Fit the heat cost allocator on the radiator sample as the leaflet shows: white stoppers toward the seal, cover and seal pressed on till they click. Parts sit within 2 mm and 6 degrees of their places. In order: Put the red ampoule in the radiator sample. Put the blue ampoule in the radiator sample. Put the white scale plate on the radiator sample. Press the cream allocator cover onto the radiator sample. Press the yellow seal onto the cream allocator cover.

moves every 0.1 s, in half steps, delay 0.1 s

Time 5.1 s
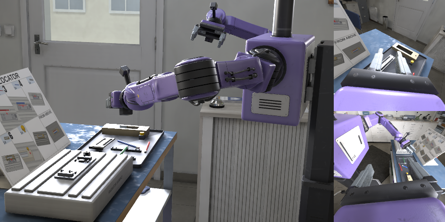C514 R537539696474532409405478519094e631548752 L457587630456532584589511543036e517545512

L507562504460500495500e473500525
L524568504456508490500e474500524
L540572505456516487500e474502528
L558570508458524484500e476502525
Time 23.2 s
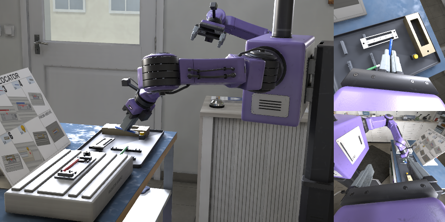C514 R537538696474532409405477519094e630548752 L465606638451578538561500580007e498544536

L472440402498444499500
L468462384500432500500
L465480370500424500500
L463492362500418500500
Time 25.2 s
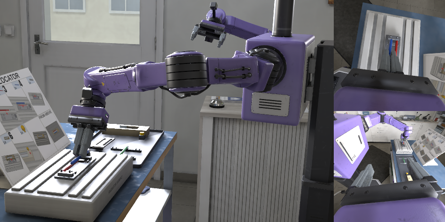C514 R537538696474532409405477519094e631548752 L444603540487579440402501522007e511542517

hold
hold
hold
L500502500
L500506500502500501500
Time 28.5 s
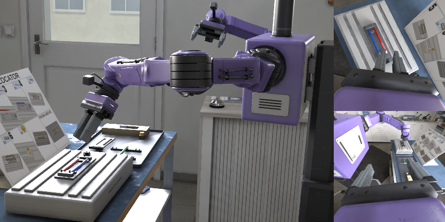C514 R537538696474532409405477519094e631548752 L442596561454579460435501576022e514541515

L498502600503582499503
L499502598503584499500
L500500599501584498503
L501500598501584498500e501510498
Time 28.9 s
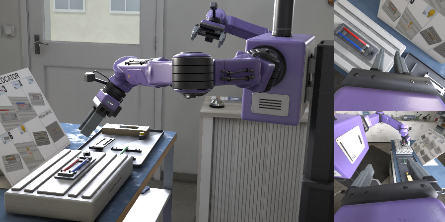C514 R537538696474532409405477519094e631548752 L441597578441580486477501597029e515542514

L503500599501582498504
L503500599501582498500
L505498600503582499503
L508500599503584499500
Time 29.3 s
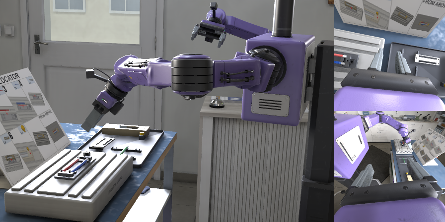C514 R537538696474532409405477519094e631548752 L442597596443581517530501595039e514542515

L509500598501584498503
L510500596501582498500
L510498596501582498504
L511500594501582498500
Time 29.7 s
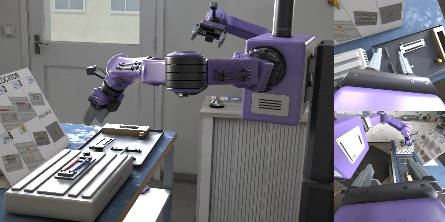C514 R537538696474532409405477519094e631548752 L443597613458581541570501571046e509541520

L510504592501582498503
L511514587501580498500e453514565
L512528583501576498503
L513546577501570498500
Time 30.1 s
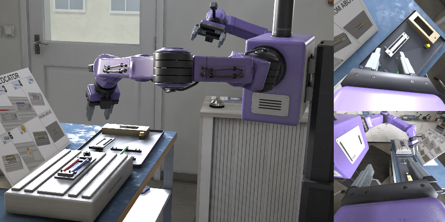C514 R537538696474532409405477519094e631548752 L445597626479582554593500537049e503541528

L512562568500564500500
L510568557500554500500
L507566546502544501500
L506552533502532501500
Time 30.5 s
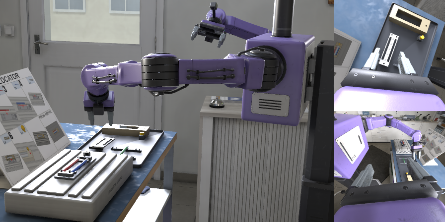C514 R537538696474532409405477519094e631548752 L447608639503582557600499496052e495548543

L505538521502522501500
L502520511
hold
hold
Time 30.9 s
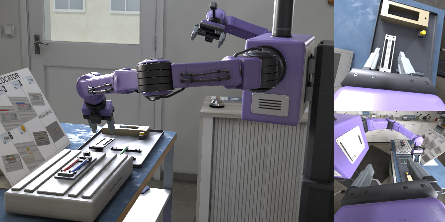C514 R537538696474532409405477519094e631548752 L447614643510582557599500483052e493551548

hold
L501504506
L502510511499502502500
L503524517
L502536518
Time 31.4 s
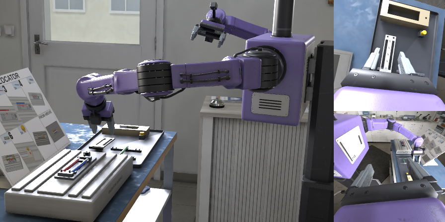C514 R537538696474532409405477519094e631548752 L448615644510582557599500483052e493551549

L500544514
L500542510
L501532503
L500520500
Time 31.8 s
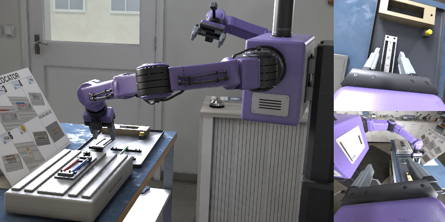C514 R537538696474532409405477519094e631548752 L448622646510582557598500482052e493555552

L500510500
L500504500
hold
hold
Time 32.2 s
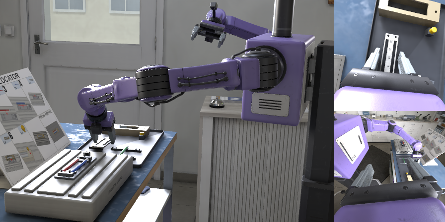C514 R537538696474532409405477519094e631548752 L448624646510582557598500482052e493555552

L500500500500500500460
L500500500500500500460
L500500500500500500460
L500500500500500500490
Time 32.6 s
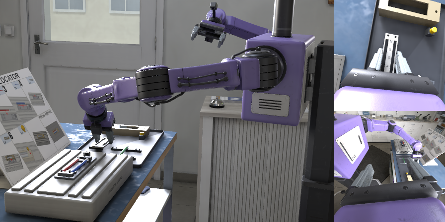C514 R537538696474532409405477519094e631548752 L448624646510582557598500482038e493555552

L501500498500500500490
L501500498500500500490
hold
L500500500
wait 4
L500494500
L500486500
L499468497500498500500
L499452494500496500500
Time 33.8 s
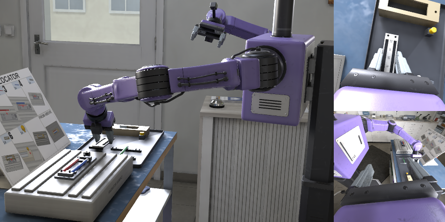C514 R537538696474532409405477519094e631548752 L448623646510582557598500482038e493554552

L497430486500488500500
L497414476500478500500
L493406461500464500500
L490408447501452498500
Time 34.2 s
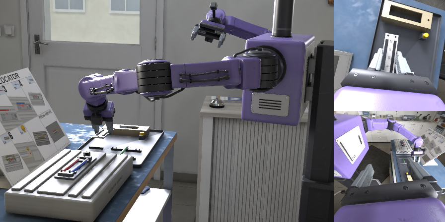C514 R537539696474532409405477519094e631548752 L447613644506582557599500488038e493550548

L487424433503440499500
L487444423503432499500
L485466415502424501500
L484484409503420499500
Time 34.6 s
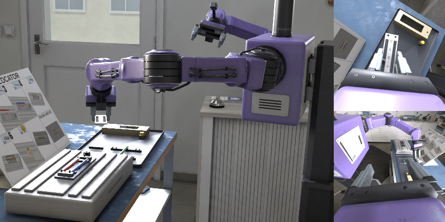C514 R537538696474532409405477519094e631548752 L445600634488581557598501520038e499543534

L485494405503416499500
L486498403503416499500
L487500402500416500500
L485500401500416500500
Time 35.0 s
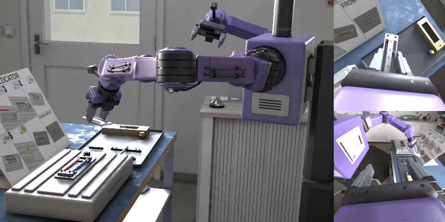C514 R537538696474532409405477519094e631548752 L443598619463581547578500562038e507540522

L486500399499414502500
L487500397499414502500
L489500396499414502500
L490500394499414502500
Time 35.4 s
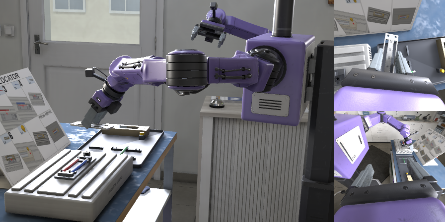C514 R537538696474532409405477519094e631548752 L441597602445580524540500591038e512541517

L492502393499414502500e505504496
L494502395499412502500e500502500
L497502394499412502500e496504502
L497500394499414502500e493498507
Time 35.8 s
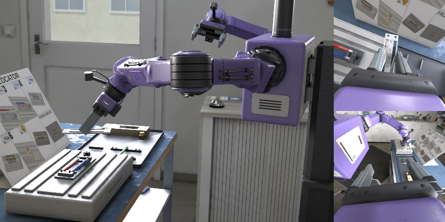C514 R537538696474532409405477519094e630548752 L440598582440579492486499599038e514541515

L500500393497414501500
L501502395497414501500
L503500396497414501500
L504502399497414501500
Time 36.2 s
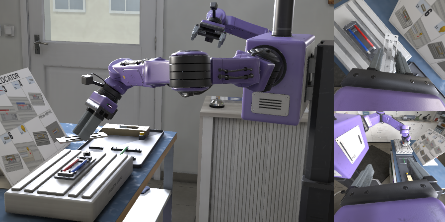C514 R537538696474532409405477519094e631548752 L440597567447579468446499584038e513541515

L506506402498416499500
L507512408497420498500
L506520420498428499500
L506524434498440499500
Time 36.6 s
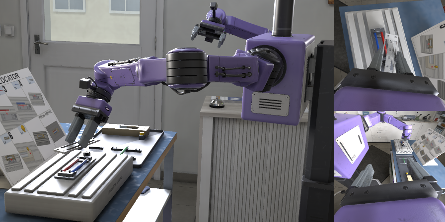C514 R537538696474532409405477519094e631548752 L440598551468578446413499550038e511540517

L505526453498456499500
L504522469498472499500
hold
hold
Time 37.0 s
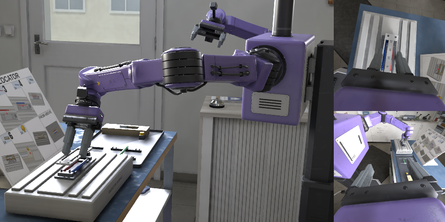C514 R537538696474532409405477519094e631548752 L441603541486578439402500522038e509540520

L501502498
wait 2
L500502500
L500504500
L500508500
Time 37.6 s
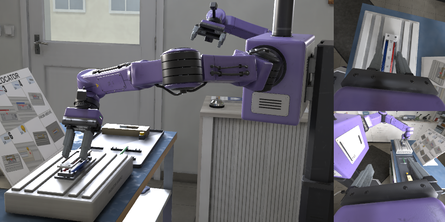C514 R537538696474532409405477519094e631548752 L441603540487578438402500521038e509540520

L500512500
L500514500
L502516501
L502512501
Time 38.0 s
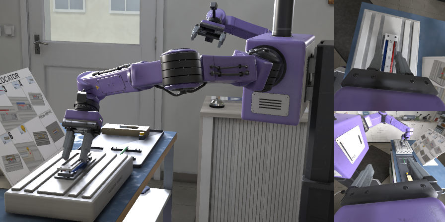C514 R537538696474532409405477519094e631548752 L441605540487578438402500521038e509541520

L500510500
hold
hold
L501502498500498500500
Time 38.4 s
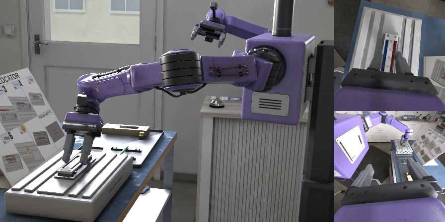C514 R537538696474532409405477519094e631548752 L441607541487578439402500521038e509542520

hold
hold
L500502500500500500511
hold
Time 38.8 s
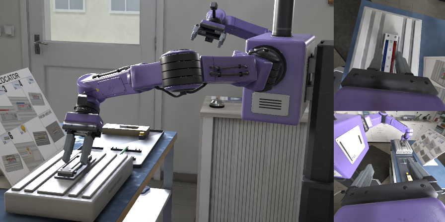C514 R537538696474532409405477519094e631548752 L442607541487578438402500520043e509542520

hold
hold
L500492500
L502484501
L502470511500504500500
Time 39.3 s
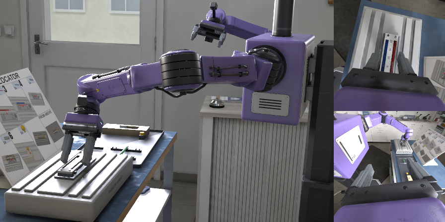C514 R537538696474532409405477519094e631548752 L441607541487578438402500520049e509542520

L505460525500508500500
L508456552500518500500
L511456580500526500503
L517466613498538499500
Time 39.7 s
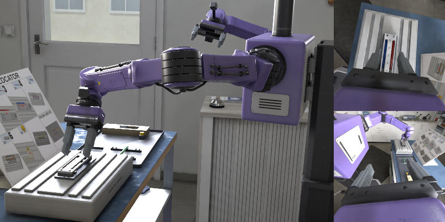C514 R537538696474532409405477519094e631548752 L442601544484578439403500524049e509539520

L521478640498546499500
L526490658498552499500
L526496668500554500505
L529500672500554500500
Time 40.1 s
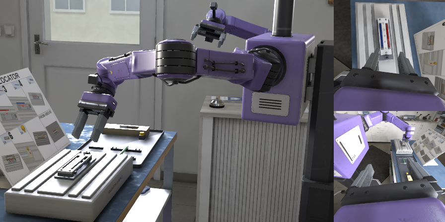C514 R537538696474532409405477519094e631548752 L445596565470577444412500547052e505536526

L529502672500556500503e459498578
L530502673500556500500
L530500673502556501500
L529500674502556501500
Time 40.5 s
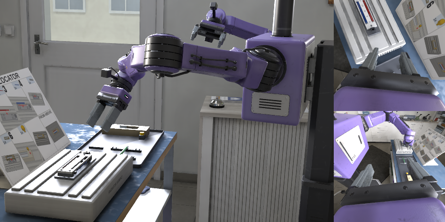C514 R537538696474532409405477519094e631548752 L450596597452577457434501575060e496534544

L531502676502556501505
L531500676502556501500
L533502677500556500503
L533500677500558500500
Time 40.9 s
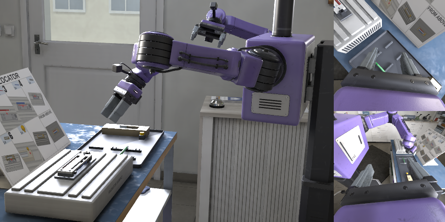C514 R537538696474532409405477519094e631548752 L454596623442577472457500590065e493534557

L534502675501558498503
L532508667503554499500
L530518656503550499503
L526538636502544501500
